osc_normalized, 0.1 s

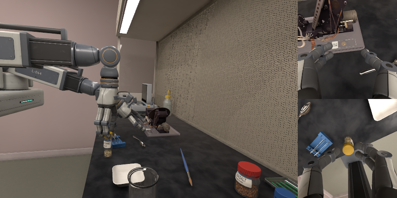R 549 -92 93, 0 1 -100, -28 -96 -1, 34, tips 0 -25 145, 12 25 147, -12 25 147. L 677 126 47, 75 9 -65, 2 -99 -11, 64, tips 0 40 146, 12 -41 147, -12 -40 147. Camera 627 -588 268, 11 99 -12, 99 -10 5

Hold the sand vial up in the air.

[0.000, 0.000, 0.000, 0.000, 0.000, 0.000, 0.60, 0.000, 0.000, 0.000, 0.000, 0.000, 0.000, 0.000, 0.000, 0.000, 0.000, -0.057, -0.036, -0.008, 0.081, -0.091, 0.07, 0.000, 0.013, 0.001, 0.000, -0.033, 0.000, 0.000, -0.034, 0.000]
